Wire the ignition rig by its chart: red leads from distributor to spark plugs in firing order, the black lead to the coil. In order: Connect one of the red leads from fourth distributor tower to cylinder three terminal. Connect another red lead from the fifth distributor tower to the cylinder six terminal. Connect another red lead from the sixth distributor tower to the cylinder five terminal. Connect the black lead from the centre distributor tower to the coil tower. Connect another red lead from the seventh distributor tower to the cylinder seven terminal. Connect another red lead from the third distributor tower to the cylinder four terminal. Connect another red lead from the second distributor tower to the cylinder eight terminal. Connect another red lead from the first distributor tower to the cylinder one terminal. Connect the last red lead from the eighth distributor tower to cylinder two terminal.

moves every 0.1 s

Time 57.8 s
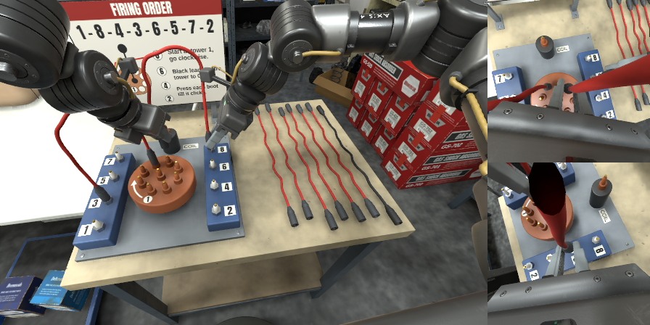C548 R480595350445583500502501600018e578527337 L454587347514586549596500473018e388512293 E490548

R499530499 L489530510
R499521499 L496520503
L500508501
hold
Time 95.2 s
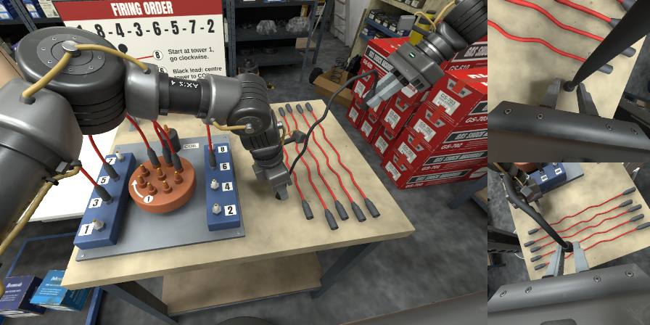C548 R576575367444583501503501600018e632520304 L527624335533594497524488404032e449536315 E490548

hold
hold
hold
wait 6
L499499499
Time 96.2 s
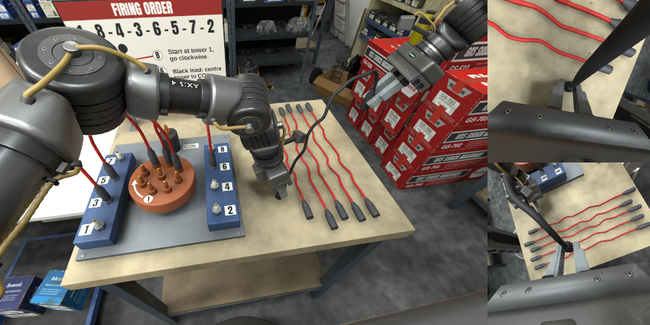C548 R576575367444583501503501600018e632520304 L527624335533594496524488404018e450536315 E490548

hold
hold
hold
R494493497500502500500 L498476500501498499500
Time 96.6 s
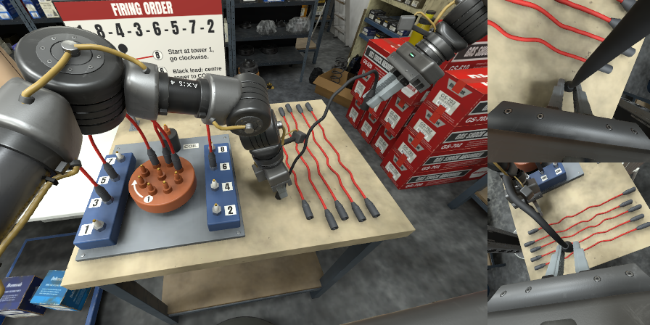C548 R575575367444583501503501600018e632520304 L527624335533594496524488404018e449536315 E490548

R487487495500503500500 L496453500503496498500e485467494
R483482493500504500500 L494437499503495497500e481457491
R482481493500505499500 L494437497503495497500e483459489
R483481494500505500500 L495437498503495497500e484461487
